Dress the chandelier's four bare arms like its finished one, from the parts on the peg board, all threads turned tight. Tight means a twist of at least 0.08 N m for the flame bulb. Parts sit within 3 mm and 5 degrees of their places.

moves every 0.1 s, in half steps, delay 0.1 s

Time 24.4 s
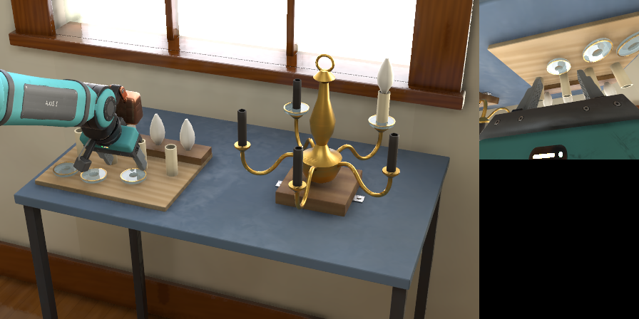C530 R436718618517584552405500532068

R509548527
R511554532
R510550530
R508540525
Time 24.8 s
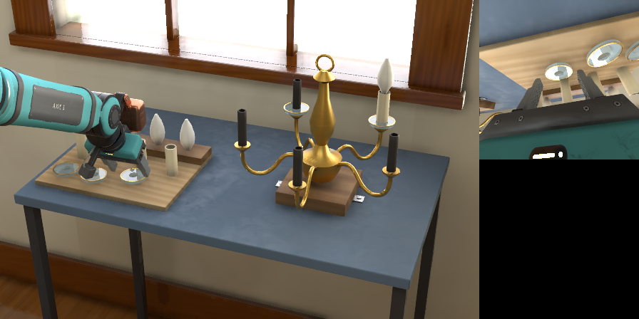C530 R438725622517584552405500532068

R505524515
hold
hold
R499498498502500499484
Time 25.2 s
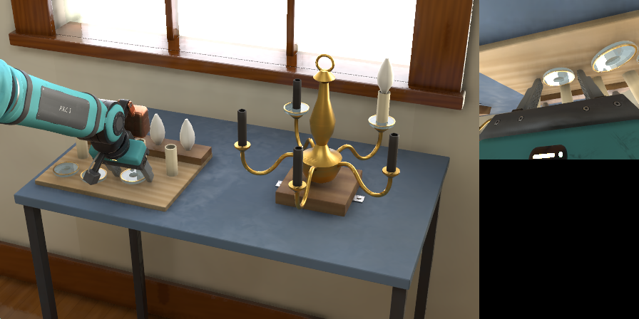C530 R439729625517584552405500532068

R499498498
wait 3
R500498500500500500494
hold
hold
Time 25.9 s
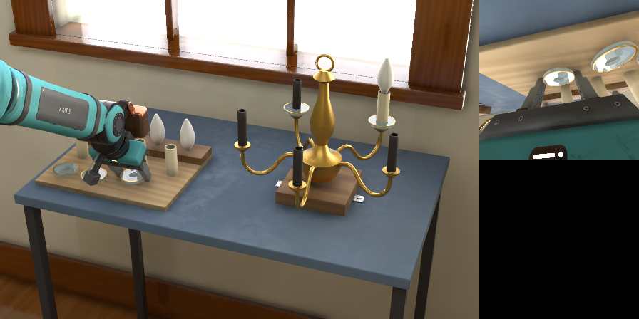C530 R439729625518584552405500532057

R499498498
R499496498
R499480498
R501462496
R506440485500502500500
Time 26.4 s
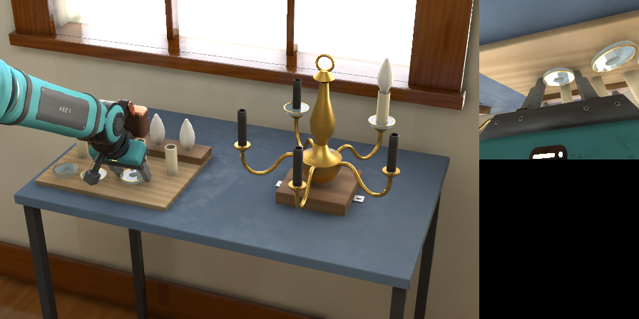C530 R439729625518584552405500532057

R513426468500504500500
R526416440500506500500
R539412417500510500500
R553412398500512500500
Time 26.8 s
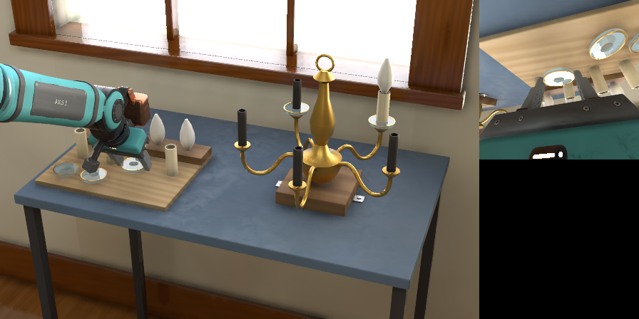C530 R440719622518584552406500533057

R562416392499512498500
R572422391499514498500
R577426393499514498500
R584430395499516498500
